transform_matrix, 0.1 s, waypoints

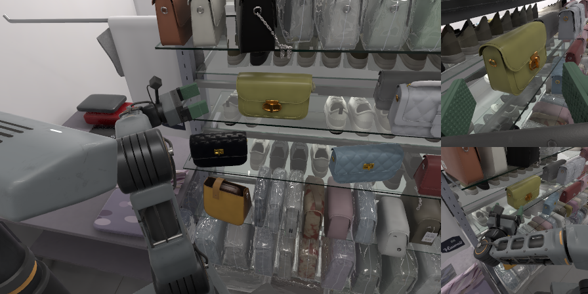R 383 -248 346, -23 -96 15, -97 23 0, 94. Camera -305 42 781, 69 -34 -64, -51 -86 -9
matrix: 0.032 -0.973 -0.229 0.383 0.143 0.231 -0.962 -0.248 0.989 -0.002 0.146 0.346; gripper: 0.094

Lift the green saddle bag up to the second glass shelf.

matrix: 0.021 -0.993 -0.117 0.350 0.171 0.119 -0.978 -0.222 0.985 0.001 0.172 0.356
